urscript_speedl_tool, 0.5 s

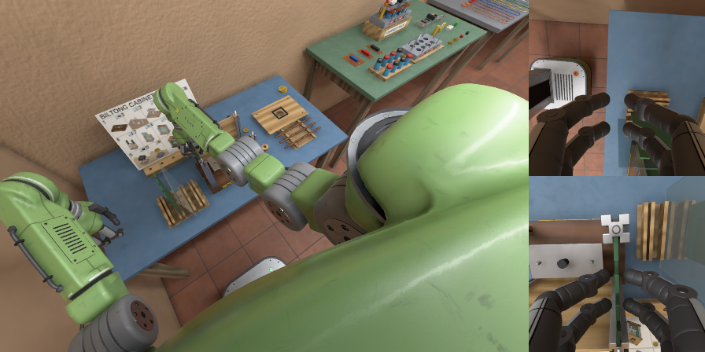R -274 682 483, -1 100 -2, -82 -1 -57, 14, tips 18 -14 146, 18 15 146, -18 14 146, -18 -14 146. L -446 609 147, 0 100 0, -60 0 80, 15, tips 18 15 147, 18 -16 147, -18 -15 146, -18 15 146. Base. Camera 1664, 0 88 47, 100 0 0

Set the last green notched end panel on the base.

speedl(in_tool([0.000, 0.000, -0.055, 0.00, 0.00, 0.00]), a=5) # right
rq_move(223) # right
set_thumb([0.000, 0.000, 0.000]) # right
set_index([0.000, 0.000, 0.000]) # right
set_middle([0.000, 0.000, 0.000]) # right
set_ring([0.000, 0.000, 0.000]) # right
speedl(in_tool([0.000, 0.000, 0.000, 0.00, 0.00, 0.00]), a=5) # left
rq_move(224) # left
set_thumb([0.000, 0.000, 0.000]) # left
set_index([0.000, 0.000, 0.000]) # left
set_middle([0.000, 0.000, 0.000]) # left
set_ring([0.000, 0.000, 0.000]) # left
set_base([0.000, 0.000, 0.000])
